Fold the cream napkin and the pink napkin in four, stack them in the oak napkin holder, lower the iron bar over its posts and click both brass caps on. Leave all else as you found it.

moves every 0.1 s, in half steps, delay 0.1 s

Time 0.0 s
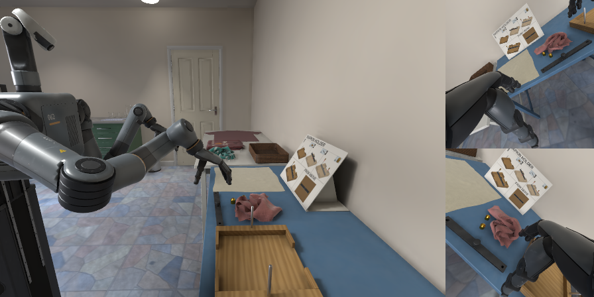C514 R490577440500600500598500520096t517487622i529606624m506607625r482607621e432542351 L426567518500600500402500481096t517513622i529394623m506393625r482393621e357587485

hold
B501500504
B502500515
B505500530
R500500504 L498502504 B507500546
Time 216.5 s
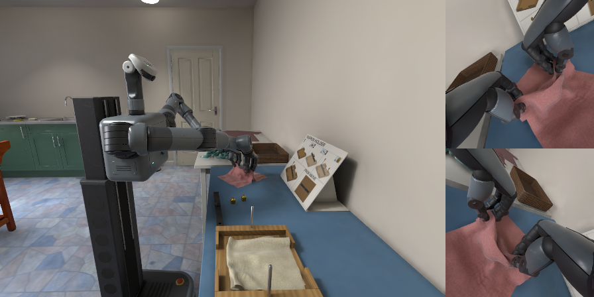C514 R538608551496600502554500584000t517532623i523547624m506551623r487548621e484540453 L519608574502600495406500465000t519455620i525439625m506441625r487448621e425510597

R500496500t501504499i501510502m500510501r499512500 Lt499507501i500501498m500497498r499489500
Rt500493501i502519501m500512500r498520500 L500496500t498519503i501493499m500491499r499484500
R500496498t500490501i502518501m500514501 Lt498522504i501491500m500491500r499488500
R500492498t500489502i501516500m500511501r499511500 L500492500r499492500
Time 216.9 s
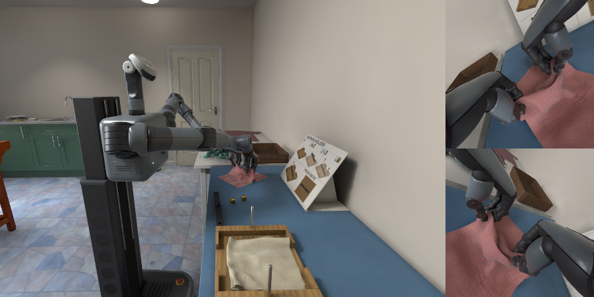C514 R538607551496600502554500584006t517535622i524555625m506558624r486559621e484540453 L519607574502600495406500465006t518461621i525439624m506438623r486438621e425510597

R498466496t500495501i501507500 L502466502t499507501
R494444492500502500500e513456477 L506442506502504500500t500501500i500499500
R481450489500514498500i500499500 L516452507502516500500
R465476490498526498500 L532476508502528500500
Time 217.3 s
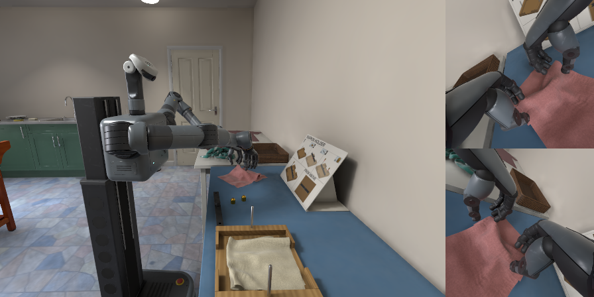C514 R538601550496600502555500584029t517524624i526570625m506569625r485570621e485535450 L520601575502600495406500466029t517476623i526431625m506431624r485431621e422507595

R454498492498532500500 L549496512502534500500
R448506493498534500500 L559506513504538500500
R442508493498536498500 L563508513504540498500
R439510491498536498500 L561508511504540498500
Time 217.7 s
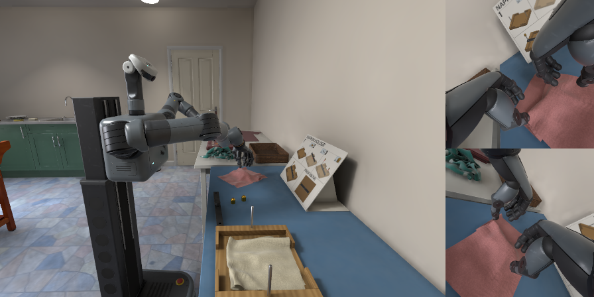C514 R528598548498600502571500570028t517524624i525569625m506569625r485570621e487527445 L529599577501600497401500489028t517476623i526431624m506431624r485430621e426510596

R440526493498536498500 L559522509504538498500
R444542495498536498500e491508522 L556540507504538500500
R452548496498530500500 L550546505504532500500
R464540498500522500500e495522514 L538540504504524498500
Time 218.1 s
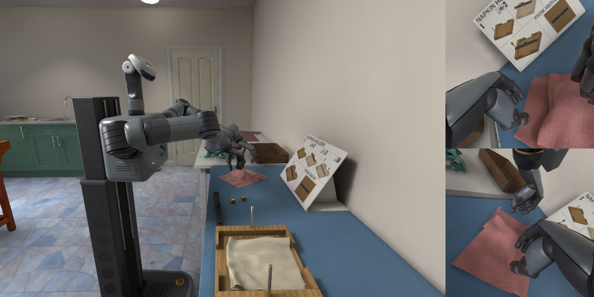C514 R516604546500600501587499549028t517524624i525569625m506569625r485570621e486526448 L542604578501600498402501518028t517476623i526431624m506431624r485430621e437520599

R478524497500512500500e498522506 L520524501502514498500
hold
R498498498
hold
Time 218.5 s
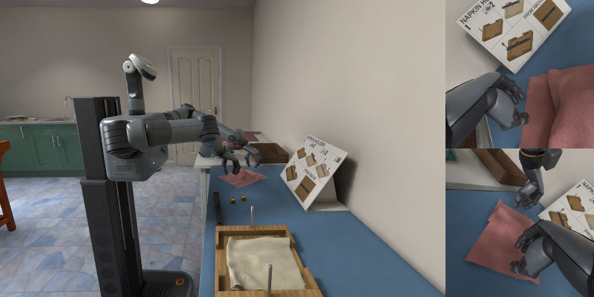C514 R511609546501600500592499539028t517524624i525569625m506569625r485570621e485530450 L548609578501600499404501529028t517476623i526431624m506431624r485430621e443526598

hold
hold
hold
R502498500
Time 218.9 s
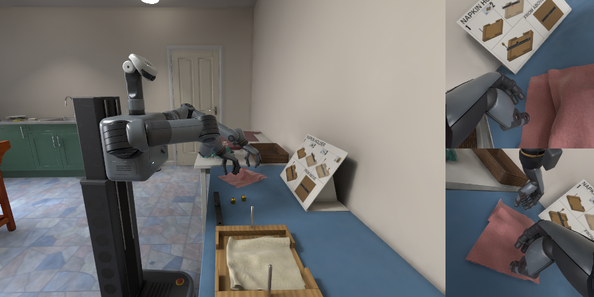C514 R511609546500600500592499540028t517524624i525569625m506569625r485570621e485530450 L547609579501600499404501529028t517476623i526431624m506431624r485430621e443526598

hold
hold
hold
R500518506e500526506 L496516496
R503534510e496546506 L492534494
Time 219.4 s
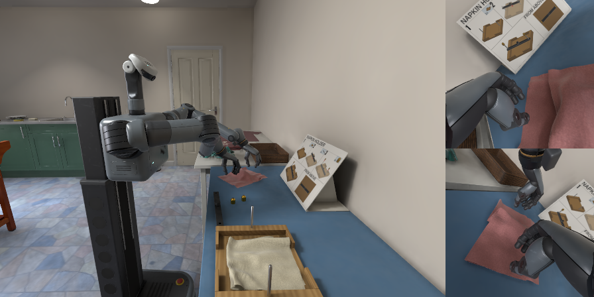C514 R511609546501600500592499540028t517524624i525569625m506569625r485570621e485529450 L547609579501600499404501529028t517476623i526431624m506431624r485430621e443526598

R502538508e496546506 L494540494
R504532504e496528506 L498534498e512506497
R500530500e496524504 L498528498e510506497
R498524498e498526498 L502520500
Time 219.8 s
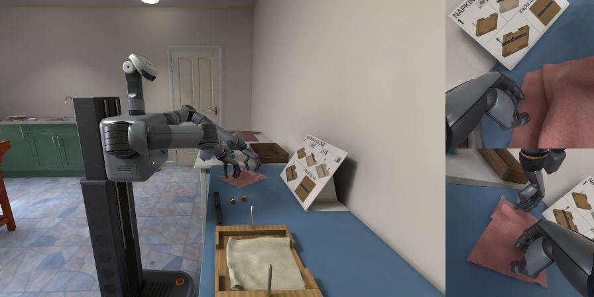C514 R512616548500600500592500540028t517524624i525569625m506569625r485570621e485538451 L546617578501600499404501529028t517476623i526431624m506431624r485430621e444528598

R487514489e503526488 L511514509
R477506479e509516480 L521508519
R471506475t500499500 L529508525
R471506475 L531508526
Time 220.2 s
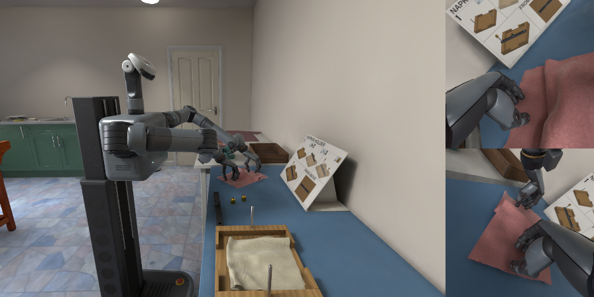C514 R509619546501600500592499540026t517526624i525569625m506569625r485570621e485542449 L548619579501600499404502529029t517476623i526431624m506431624r485430621e447530598

R471506475t499497500 L532508528
R471506475 L531508526
R471506475t499496501 L529508527t499499500
R473506477t500496501 L527508523
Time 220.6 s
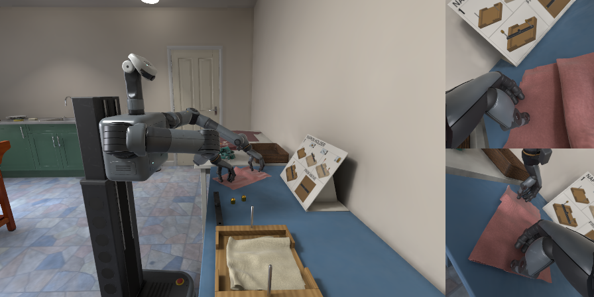C514 R503619541501600501592499540026t517527623i525569625m506569625r485570621e487542444 L555619585501600499404501529029t518476623i526431624m506431624r485430621e451533596

R483506487t500496501i500500499 L517508515
Rt500495500 Lt498499500m500501500
Rt500495501
Lt498500501
